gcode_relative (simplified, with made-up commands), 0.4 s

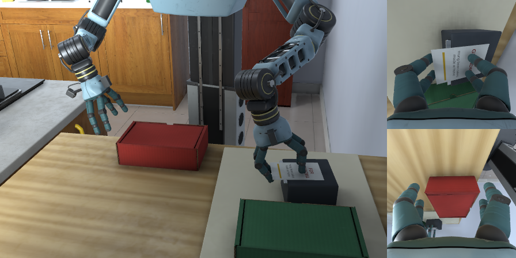R 445 -93 110, -9 37 -93, -97 -24 0, 112, tips 18 -66 131, 19 66 131, -19 66 131, -19 -66 131. L 493 435 94, -12 31 -94, -35 88 34, 57, tips 19 37 131, 19 -37 131, -19 -36 131, -19 36 131. Base. Camera 1336 633 616, -80 -41 -44, -44 90 -3

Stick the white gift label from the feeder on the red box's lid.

T1 G91 G1 X0.0 Y0.0 Z0.0 A0.0 B0.0 C0.0 S111.4
T2 G91 G1 X0.9 Y-0.2 Z5.1 A0.0 B0.0 C0.0 S47.4
T2 M100 (thumb) 0.0 -5.8 -0.2
T2 M100 (index) 0.0 5.3 0.0
T2 M100 (middle) 0.0 5.6 0.0
T2 M100 (ring) 0.0 -4.7 0.0
